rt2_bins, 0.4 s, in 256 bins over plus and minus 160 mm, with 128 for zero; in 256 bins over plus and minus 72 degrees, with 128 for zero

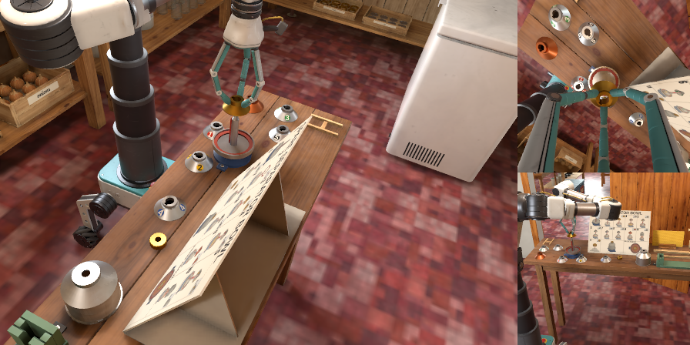R 463 -210 176, 0 0 -100, 17 -99 0, 26, tips 0 -18 199, 17 10 199, -19 11 199. Base. Camera 750 -942 715, -20 69 -70, 92 38 11

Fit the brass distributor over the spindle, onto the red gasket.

0 128 128 110 128 128 129 239 128 128 128 128 128 128 128 128 128 128 128 128
